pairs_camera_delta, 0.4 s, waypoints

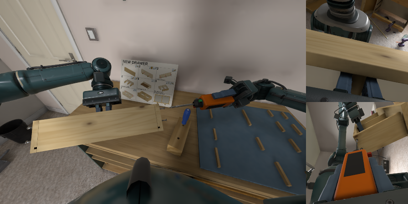R 207 -8 366, -97 18 -15, -5 47 88, 42. L -154 79 336, 16 96 -23, -98 13 -12, 14. Base. Head -5 42. Camera 549, 0 -74 -67

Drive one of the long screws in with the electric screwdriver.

R: position x=-15 y=+3 z=-2 rotation rx=-0.5 ry=+0.4 rz=+0.3 grip=-10 | L: position x=+0 y=-2 z=-2 rotation rx=+0.7 ry=+0.0 rz=+0.1 grip=-14 | head pan=-0.1 tilt=+0.0
